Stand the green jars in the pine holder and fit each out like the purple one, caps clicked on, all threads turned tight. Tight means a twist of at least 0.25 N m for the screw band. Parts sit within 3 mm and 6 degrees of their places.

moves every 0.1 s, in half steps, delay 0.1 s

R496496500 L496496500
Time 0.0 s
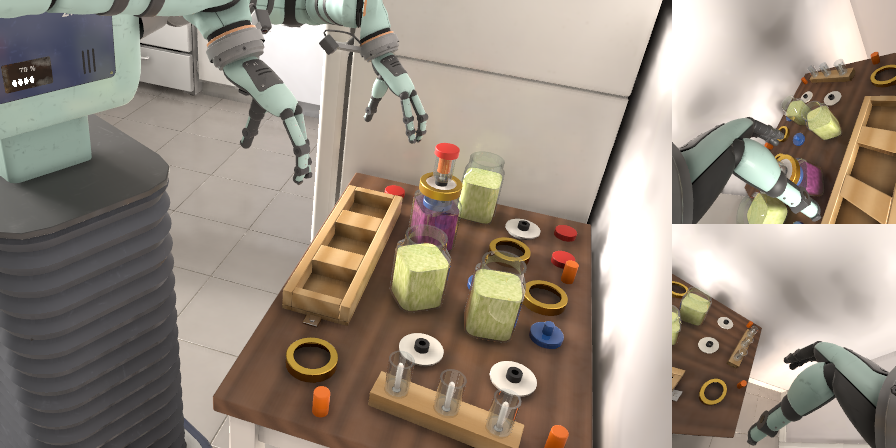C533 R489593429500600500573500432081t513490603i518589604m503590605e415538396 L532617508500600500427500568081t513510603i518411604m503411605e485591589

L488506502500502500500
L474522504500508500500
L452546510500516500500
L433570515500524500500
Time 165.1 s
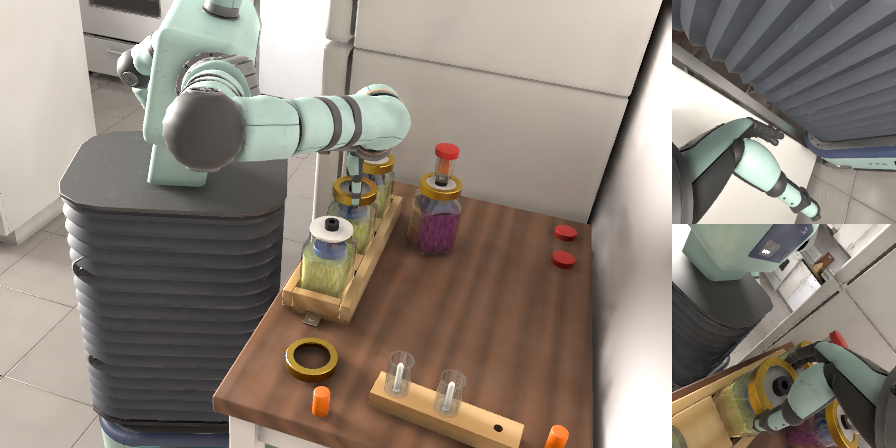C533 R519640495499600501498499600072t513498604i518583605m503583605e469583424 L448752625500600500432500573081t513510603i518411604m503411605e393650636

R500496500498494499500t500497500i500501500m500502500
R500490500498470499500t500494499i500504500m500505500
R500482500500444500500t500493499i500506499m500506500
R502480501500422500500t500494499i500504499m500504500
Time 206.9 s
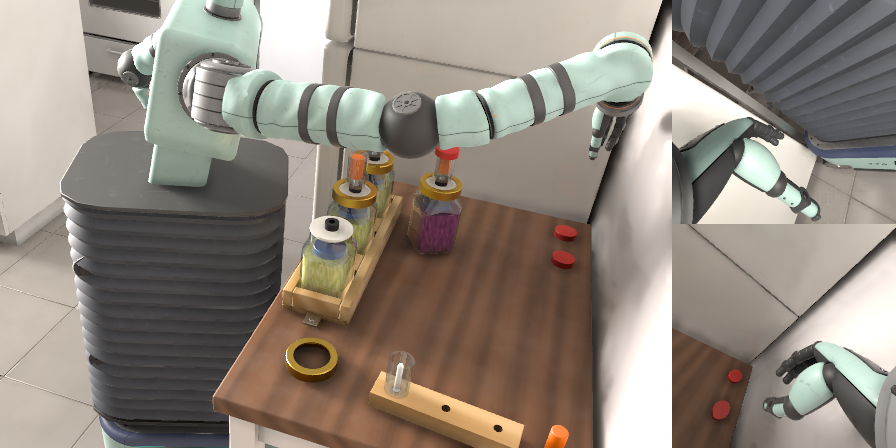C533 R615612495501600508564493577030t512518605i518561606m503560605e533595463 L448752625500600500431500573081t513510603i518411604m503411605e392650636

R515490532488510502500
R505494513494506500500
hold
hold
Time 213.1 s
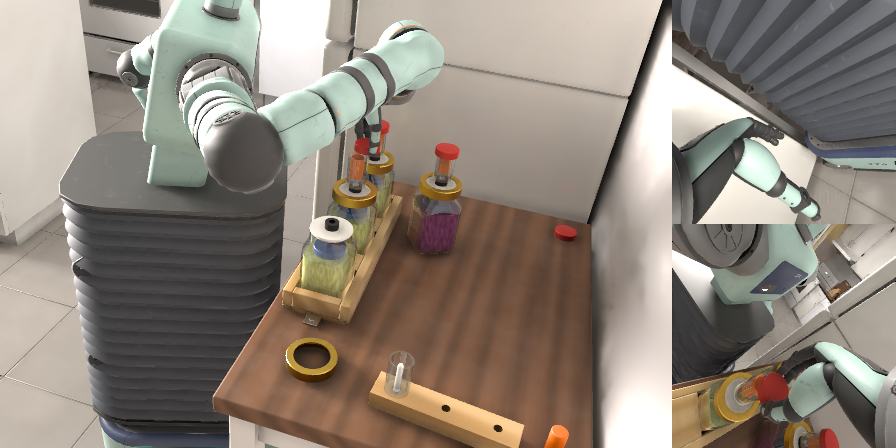C533 R521618495501600500473500596035t513512605i518561606m504560605e480589424 L448752625500600500432500573081t513510603i518411604m503411605e393650636

hold
hold
hold
R497498503
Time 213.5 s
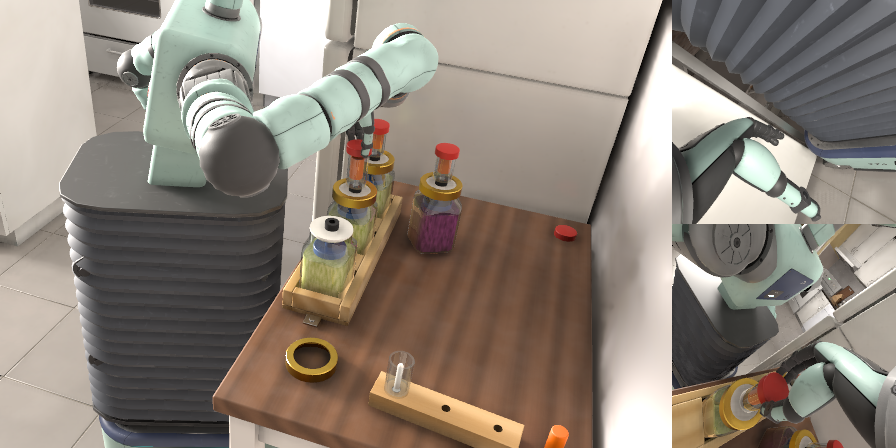C533 R519619495500600500470499596035t513512605i518561606m504560605e479590423 L448752625500600500432500573081t513510603i518411604m503411605e393650636

R498500506
R498508504
R499514502
R499510502t502512498i499492498
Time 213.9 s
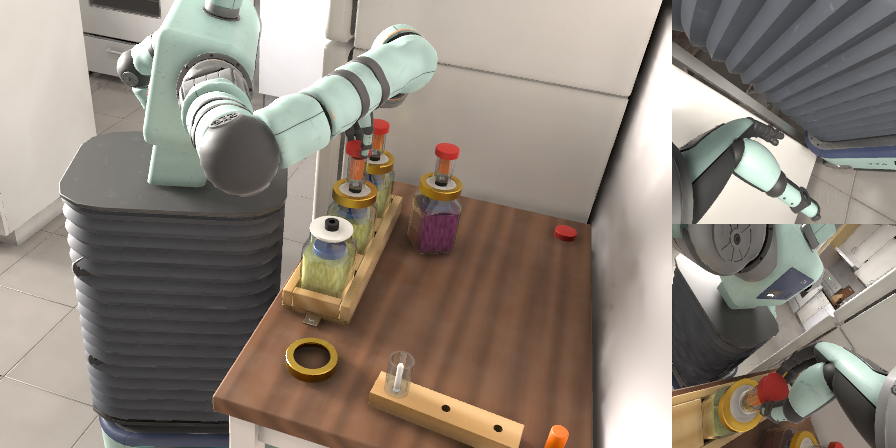C533 R519620496500600500470499596035t513512605i518561606m504560605e479590423 L448752625500600500432500573081t513510603i518411604m503411605e393650636

hold
hold
hold
Rt500510499i500494499m500497499
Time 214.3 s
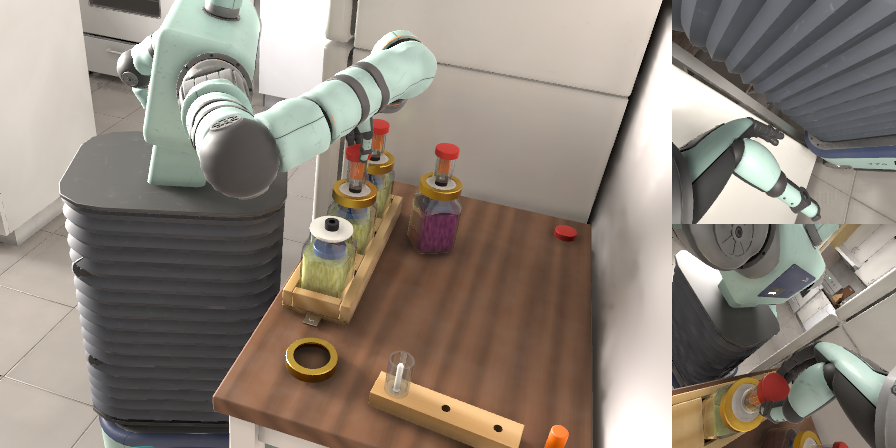C533 R519622496500600500470499596035t514512604i518561605m504559605e479591423 L448752625500600500432500573081t513510603i518411604m503411605e393650636

R498496499t500503500i500498500m500499500
Rt500499500i500501500m500501500
R497494501t500499500i500501500m500501500
Rt500498500i500502500m500502500
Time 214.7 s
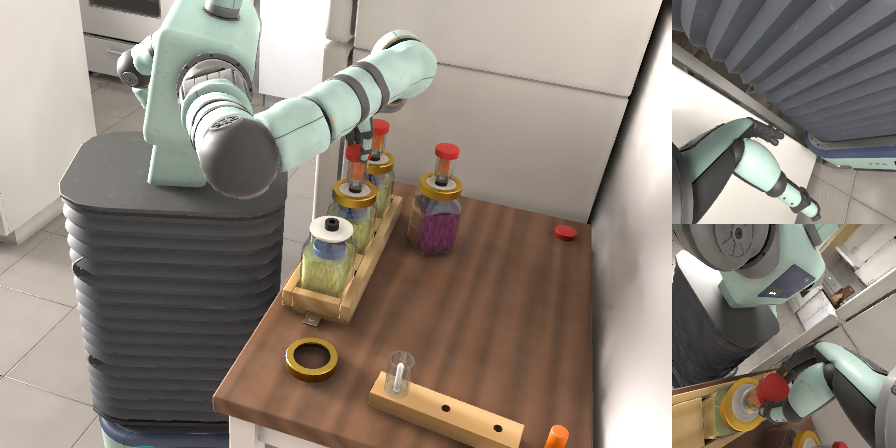C533 R519622496500600500470499596037t513511605i518561606m504560605e479591423 L448752625500600500432500573081t513510603i518411604m503411605e393650636

R500494500t500498500i500502500m500503500
R500490500t500495500i500507500m500508500
R497484501t500496500i500508500m500509500
R497484497t499499500
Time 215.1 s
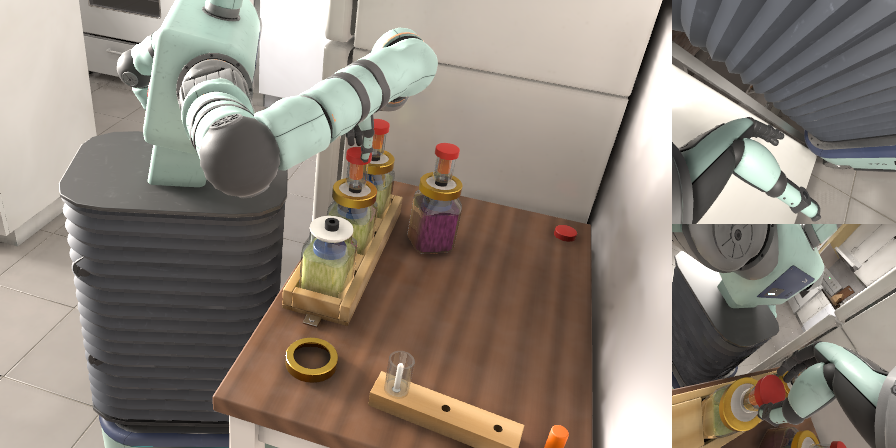C533 R519621496500600501470499596041t513509605i518563606m504562605e479590423 L448752625500600500432500573081t513510603i518411604m503411605e393650636

R498486495
R497490497t499502500
hold
Rt500501500
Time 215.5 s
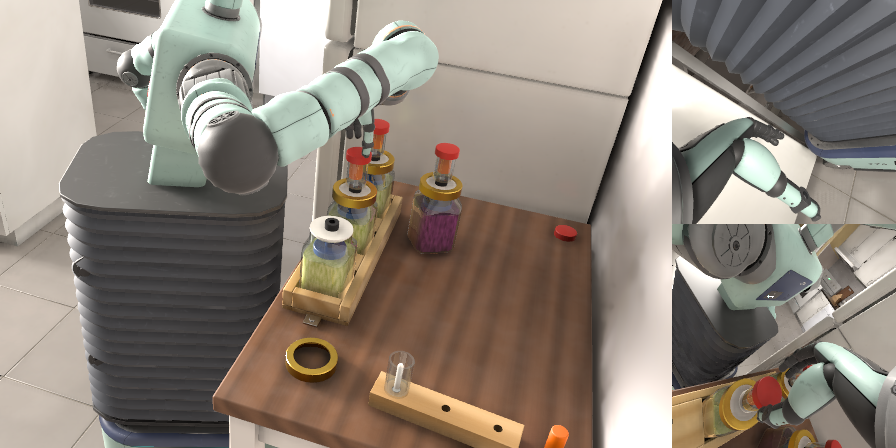C533 R519618495500600500470499596051t513507605i518571606m504570605e479590423 L448752625500600500432500573081t513510603i518411604m503411605e393650636

hold
Rt500503500i500498500m500497500
Rt500508500i500492500m500492500
R500496500t500512500i500489500m500488500
Rt500511500i500488500m500488500
Rt500510500i500494500m500495500
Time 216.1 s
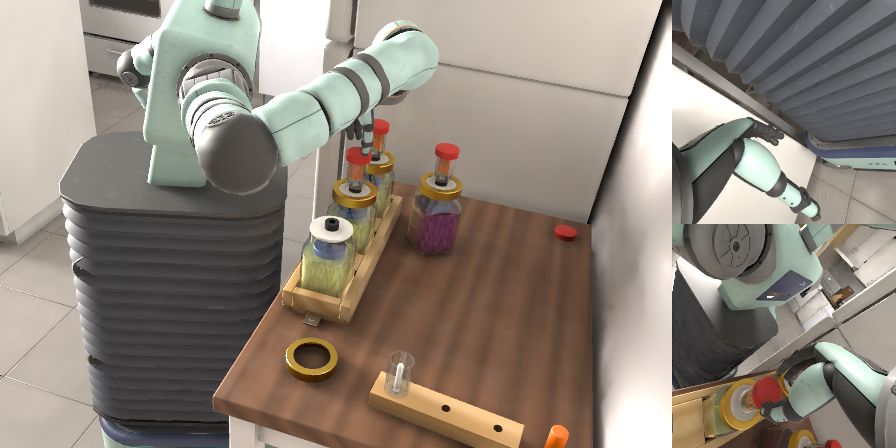C533 R519618495499600500470499596038t513514605i518564606m504564605e479589423 L448752625500600500432500573081t513510603i518411604m503411605e393650636

R497496501t500503500i500494500m500495500
Rt500503500
R497498501t500504499i500495499
Rt502517495i499488496m500494498
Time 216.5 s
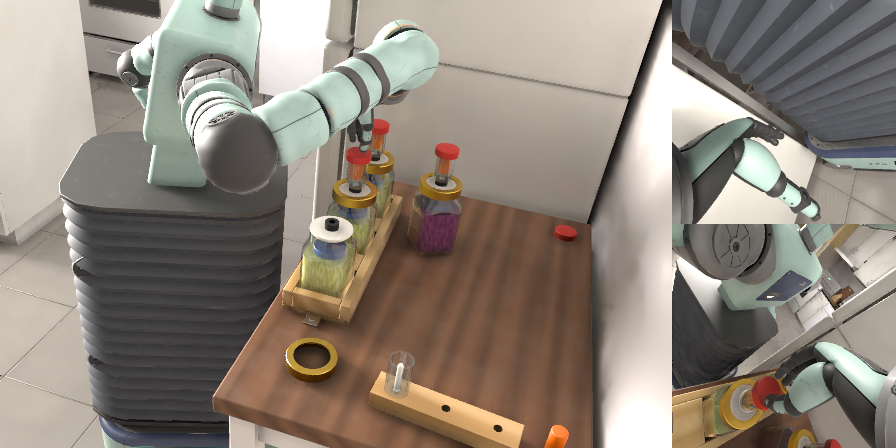C533 R519618495500600500470499596022t513522605i518556606m504556605e479589423 L448752625500600500432500573081t513510603i518411604m503411605e393650636

R497500501t500503499i500497499m500499499
R497502501t500498501i500503501m500501500
R500504500m500502501
R500506500i500504501
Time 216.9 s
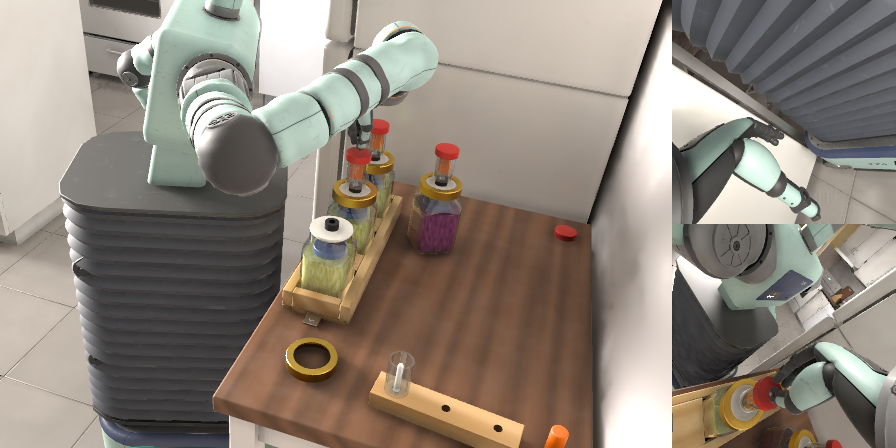C533 R519619495500600501470499596011t513529603i517551604m504554604e479590423 L448752625500600500432500573081t513510603i518411604m503411605e393650636

R497506501
R497508501
R497508501
R497510501
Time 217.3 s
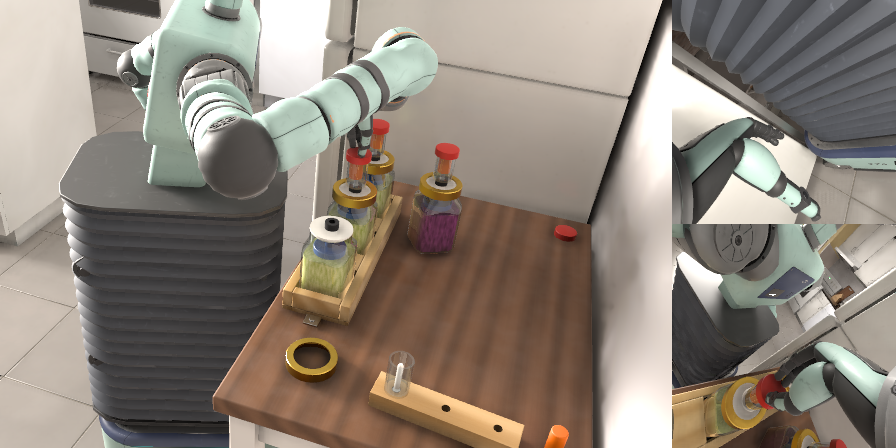C533 R519621495500600501470499596017t513524605i517554605m504554605e479591423 L448752625500600500432500573081t513510603i518411604m503411605e393650636

R500514500
R500516500m500501501
R500518500
R500520500
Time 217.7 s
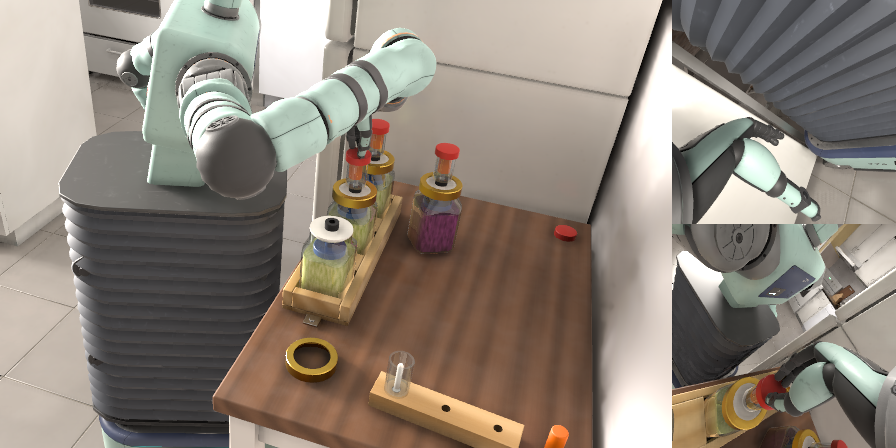C533 R518621495500600500471500596018t513523605i517554605m504554605e479591423 L448752625500600500432500573081t513510603i518411604m503411605e393650636

Rt500501500i501502501m500502501
hold
R503520499
Ri501503501m500503502
Rt500502500
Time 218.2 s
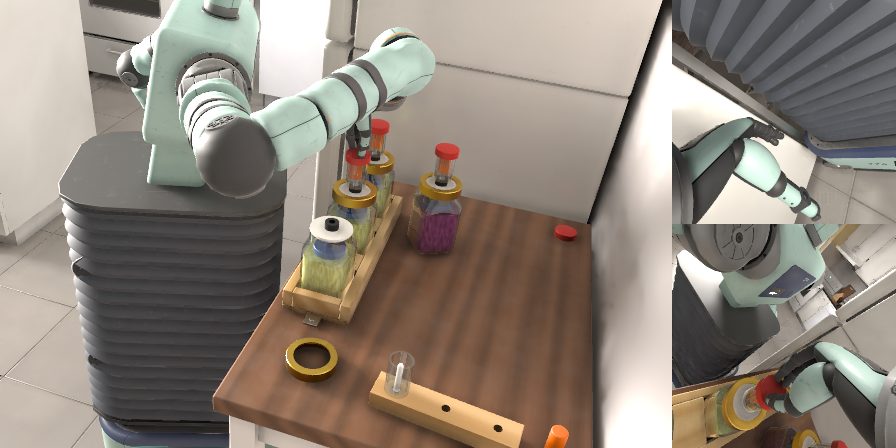C533 R518621495500600500471500596018t512523604i518553605m504553605e479591423 L448752625500600500432500573081t513510603i518411604m503411605e393650636

Rt500499500i501507501m500507502
R501514498t500492500i501514501m500514501
R501508498t501484500i501522500m500522501
R500498500t501475500i501529499m500526500
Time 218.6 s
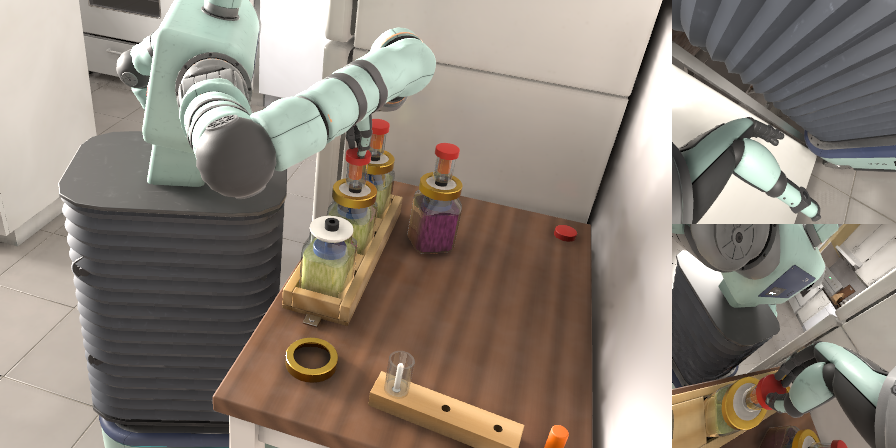C533 R518621495500600500471500596020t512523604i518556605m504556605e479591423 L448752625500600500432500573081t513510603i518411604m503411605e393650636

R500486500t500477499i500531496m499531497
R497470497t500481499i499517498m500523497
R493462486t500487499m500512500
R488478456t500492499i499500501m500501501
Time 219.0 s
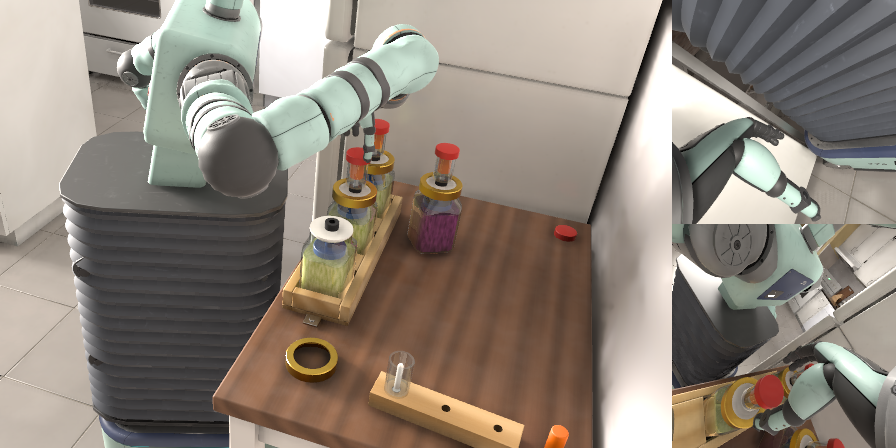C533 R519618494499600501470499596080t513497604i518590603m503589604e479590423 L448752625500600500432500573081t513510603i518411604m503411605e392650636

R483500426m500497502
R481520401i500499501
R476532390
R474542392
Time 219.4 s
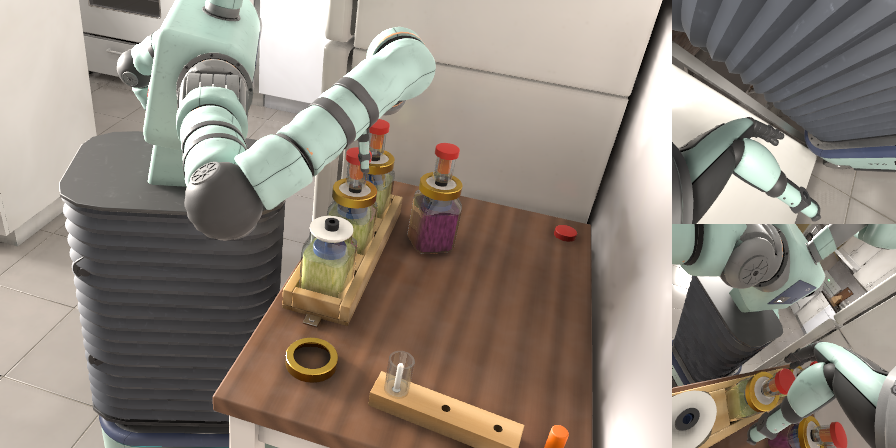C533 R516618480500600501471499596081t513490603i518590604m503590605e474607420 L448752625500600500432500573081t513510603i518411604m503411605e392650636

R473548393
R475550394
R476552397
R478558402
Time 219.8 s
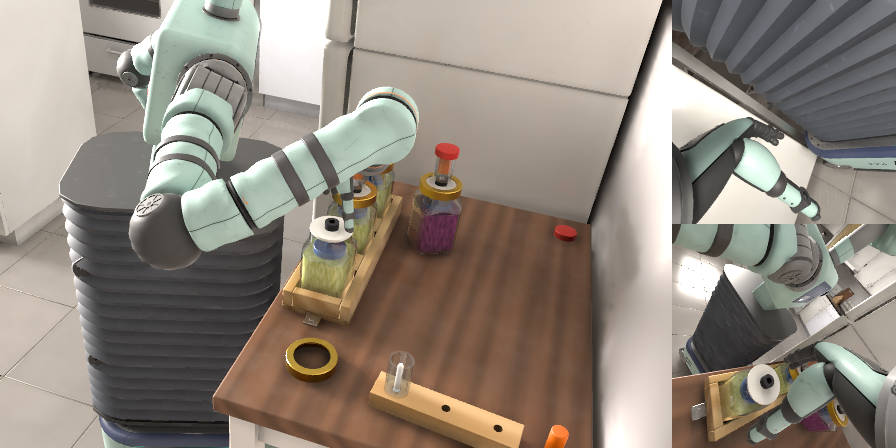C533 R510628455500600502471498596081t513489603i518589604m503590605e457615419 L448752625500600500432500573081t513510603i518411604m503411605e392650636

R481570410
R484588428
R487600447
R491596459
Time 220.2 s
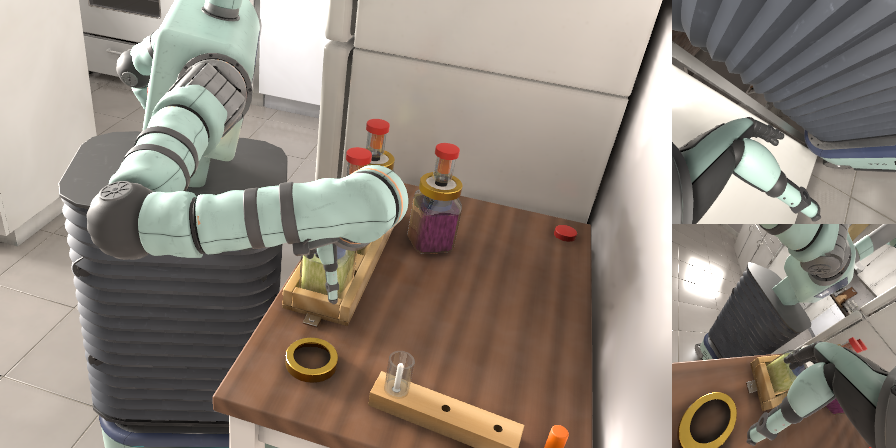C533 R506645436500600502471498596081t513489603i518589604m503590605e446613420 L448752625500600500432500573081t513510603i518411604m503411605e392650636

R492582466
R495558476
R496536488
R498516495
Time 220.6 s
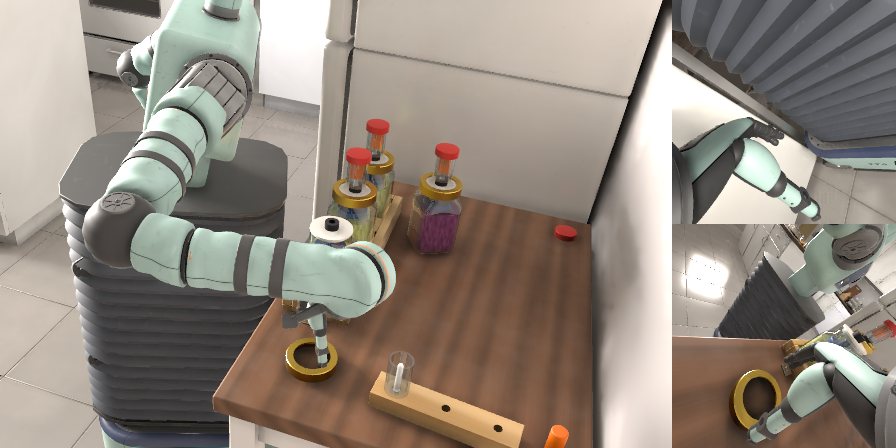C533 R505663428499600501470499596081t513489603i518589604m503590605e445617420 L448752625500600500432500573081t513510603i518411604m503411605e393650636

hold
hold
hold
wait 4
R500508504e499512502
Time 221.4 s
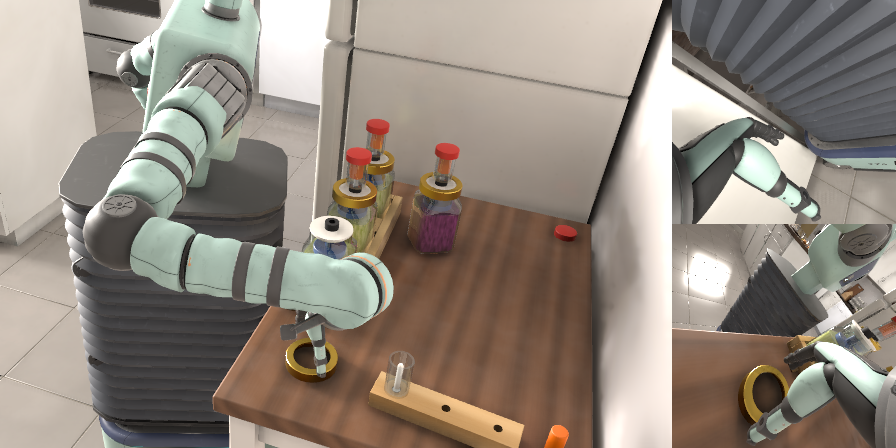C533 R504666427500600500470499596081t513489603i518589604m503590605e445618421 L448752625500600500432500573081t513510603i518411604m503411605e393650636

R502520505e501518503
R501522503e501516503
R500520500e501514503
R499512502
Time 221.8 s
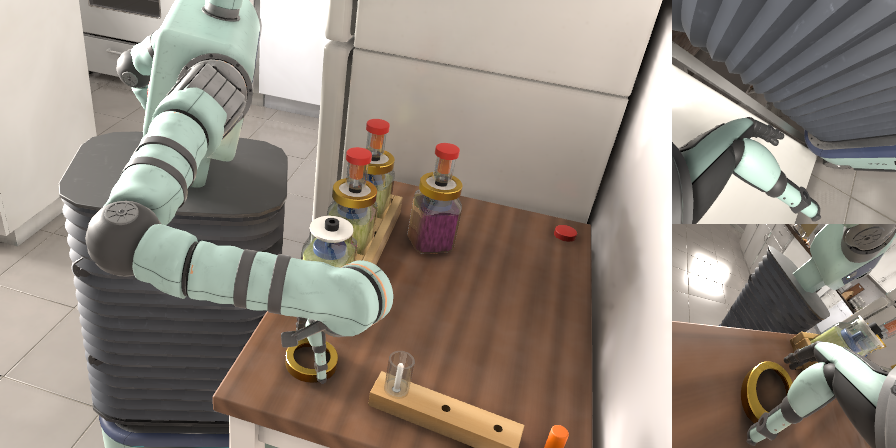C533 R505670427500600500470499596081t513489603i518589604m503590605e445620421 L448752625500600500432500573081t513510603i518411604m503411605e392650636

hold
hold
hold
Rt500510501i500495501m500495500
R500498500
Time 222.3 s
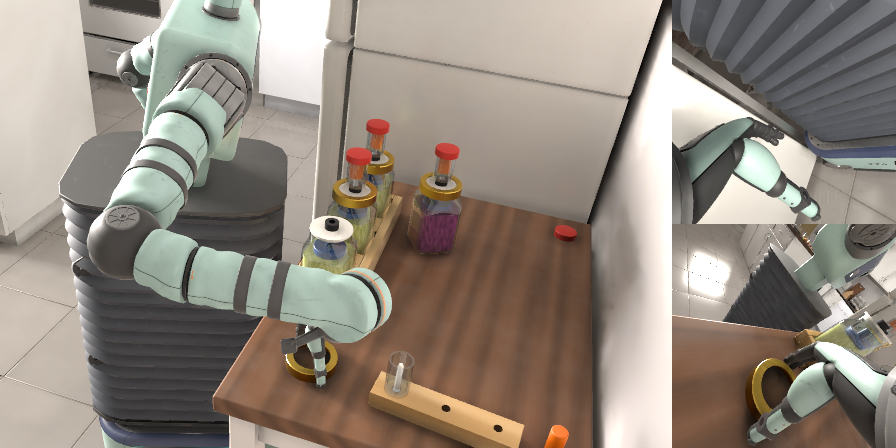C533 R505672428500600500470499596081t513489603i518589604m503590605e445622421 L448752625500600500432500573081t513510603i518411604m503411605e393650636

Ri500495501m500495500
R499496502t500501500i500502499m500495500
Ri500504499m500495500
R499496502m500495500
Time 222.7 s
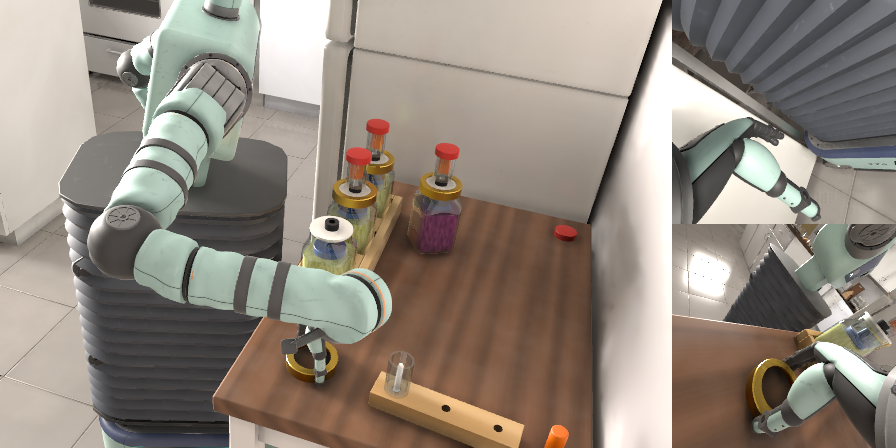C533 R505672427500600500470499596075t513496604i518584606m503584605e445622421 L448752625500600500432500573081t513510603i518411604m503411605e393650636

Rm500495500
Rt500506501i500499500m500499500
Rt500514502i500494502m500498500
R499492502t500522501i500489503m500495500
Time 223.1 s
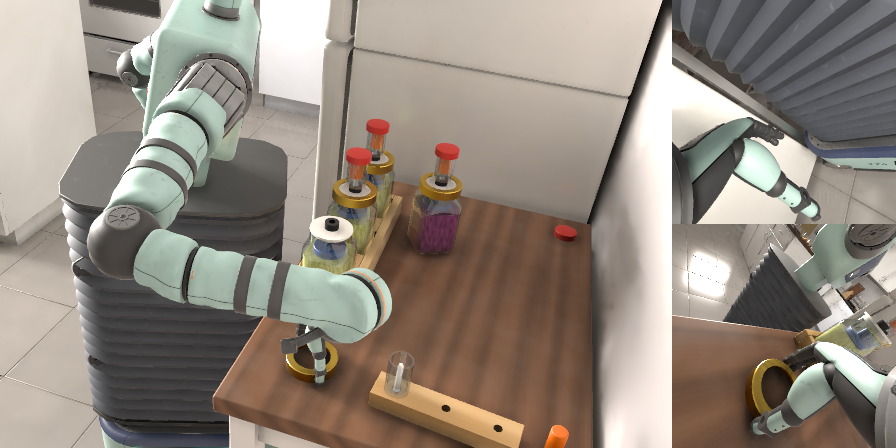C533 R505672427500600500470499596075t513496604i518587605m503580605e445622421 L448752625500600500432500573081t513510603i518411604m503411605e393650636

R500476504t500521500i500489502m500491500
R501454509500498500500i499488502
R503422525500490500500i499489502
R504398543500484500500m501490500
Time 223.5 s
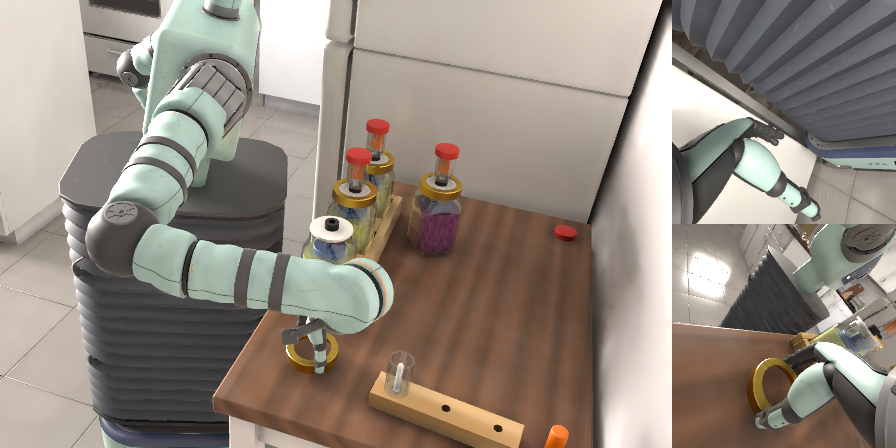C533 R505667428500600500470500595069t513500605i518583606m503582605e445619421 L448752625500600500432500573081t513510603i518411604m503411605e393650636

R506388554500480500500
R506388563500476500500
R509398577502470501500
R510416591502464501500e558470496
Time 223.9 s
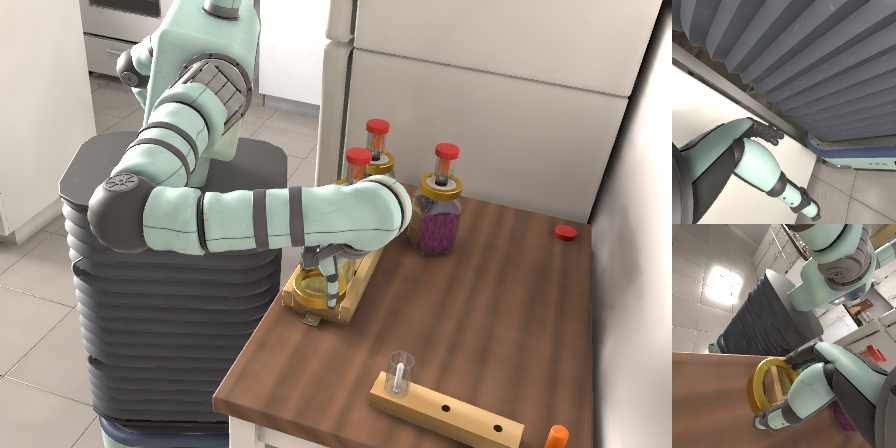C533 R506647437500600500458500591069t513500605i518583606m503582605e448609419 L448752625500600500432500573081t513510603i518411604m503411605e393650636

R509448597502462501500
R508480594502464501500
R507500572502472501500
R505508545502482501500
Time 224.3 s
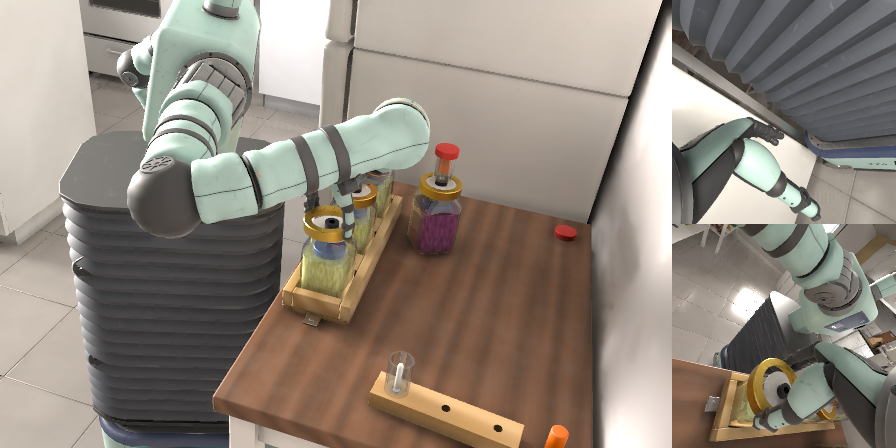C533 R508632457500600500435500576069t513500605i518583606m503582605e461602419 L448752625500600500432500573081t513510603i518411604m503411605e393650636

R502506522
R499502508503498499500
hold
hold
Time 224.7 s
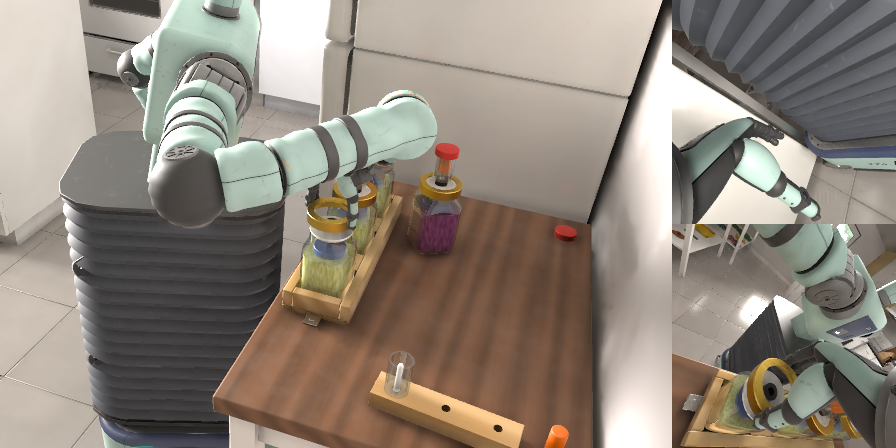C533 R509634465499600500427499568069t513500605i518583606m503582605e465600419 L448752625500600500432500573081t513510603i518411604m503411605e393650636

R502498501
R504500502
R504508502
R500518500
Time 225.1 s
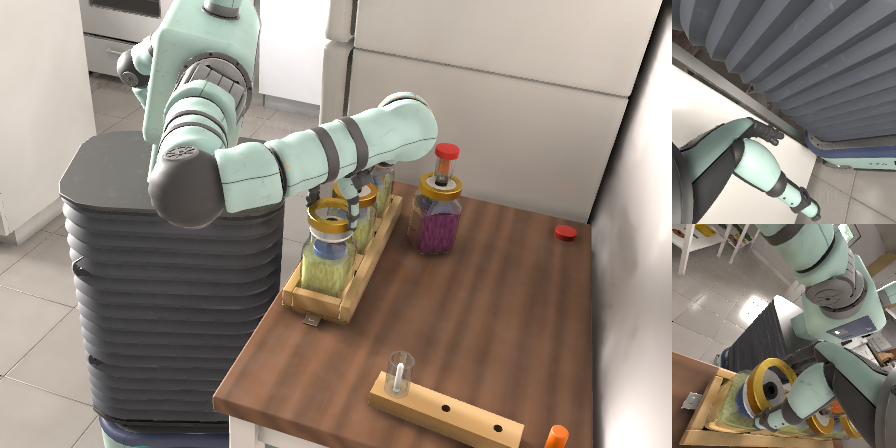C533 R509634465500600501427499568069t513500605i518583606m503582605e466600419 L448752625500600500432500573081t513510603i518411604m503411605e393650636

R497520501
R497518501
R499510502
hold
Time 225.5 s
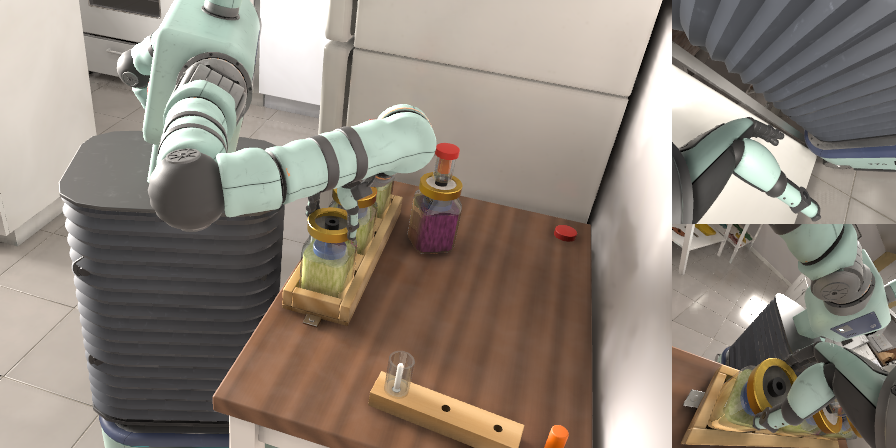C533 R510639465499600501427499568070t514500605i518583606m503581605e465601419 L448752625500600500432500573081t513510603i518411604m503411605e393650636

R499498502t498519500m501491500
hold
R499498502498504499500t498518500i499492502
R499498502498524499500t498516500i499493501m501492500
R499498502500548500500t498515500
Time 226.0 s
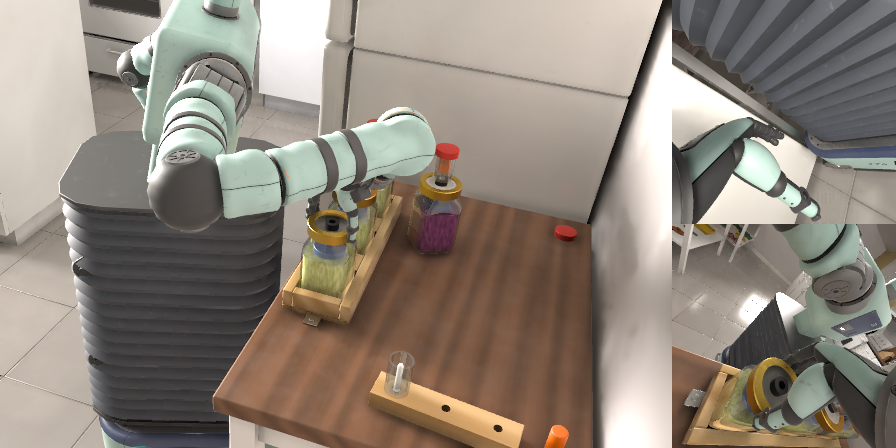C533 R510639465500600501428499569070t513500605i518583606m504581605e465601419 L448752625500600500432500573081t513510603i518411604m503411605e393650636

R499500502500570500500t499514500i499493501m500493500
R499500502500584500500t499514501i499495501
R499498502498590499500t500513501i499496501
R499498502498590499500
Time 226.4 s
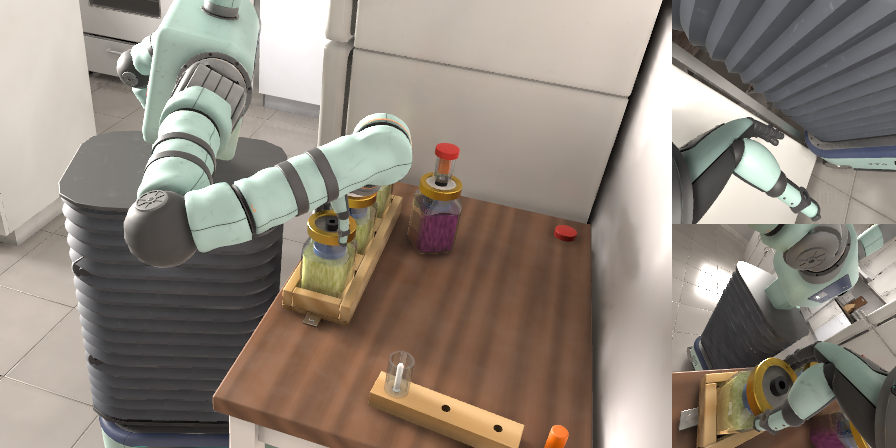C533 R509640465500600501469499595070t512499604i518582606m504581605e456617419 L448752625500600500432500573081t513510603i518411604m503411605e393650636

R499498502500590500500
R499498502500588500500
R501500503500576500500t500513501i499496501
R501498503500560500500
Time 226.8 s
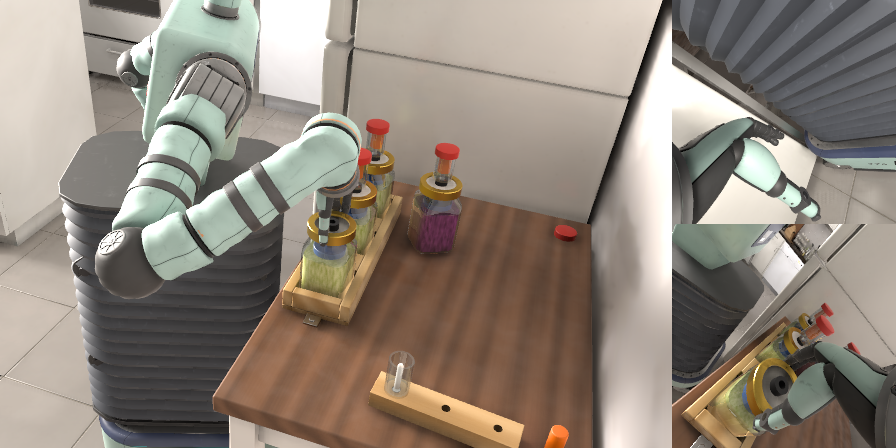C533 R509640465500600500528500596070t512499605i518583606m504581605e444633425 L448752625500600500432500573081t513510603i518411604m503411605e393650636

R502498501500534500500
R502498501500512500500
hold
hold
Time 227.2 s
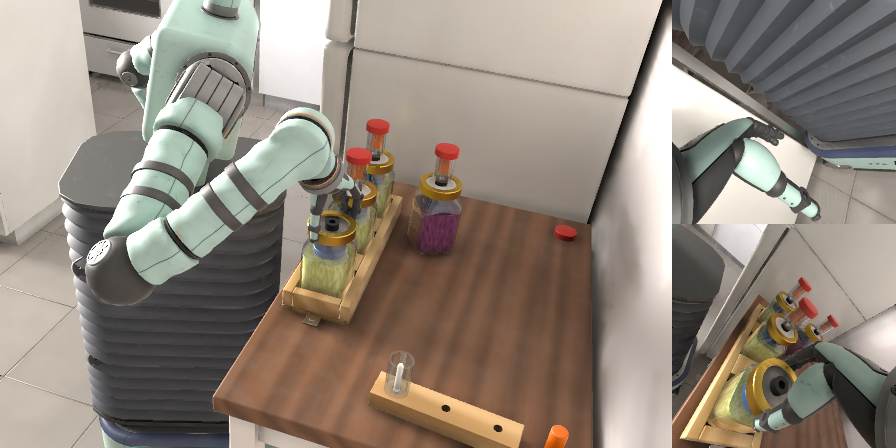C533 R509640465501600500562499579071t513499605i517583606m504581605e441638427 L448752625500600500432500573081t513510603i518411604m503411605e393650636

R501500503t500509501i500497501m500495501
Rt500503500i500499500m500498500
Rt500499500i500501500m500501500
Rt500499500i500501500m500502500
R500498500t500499500i500502499m500503500
R500494500t500499501m500503500
